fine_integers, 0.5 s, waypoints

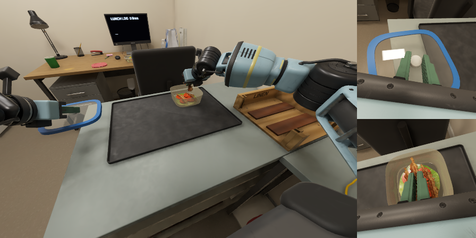R 766 -296 110, 73 -2 -69, -3 -100 0, 5. L 681 191 131, 74 -31 -59, -38 -92 0, 22. Base. Head -22 41. Camera 240 -31 375, 70 -28 -66, -37 -93 0
76589,-29590,10972,28747,-415,12378,500,68058,19103,13082,26034,-5149,13158,2211,0,0,0,-3763,7165

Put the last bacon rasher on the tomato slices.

77959,-28841,10972,28746,-433,12387,678,68040,19046,13105,26027,-5156,13158,1385,-1,11,0,-3766,7166
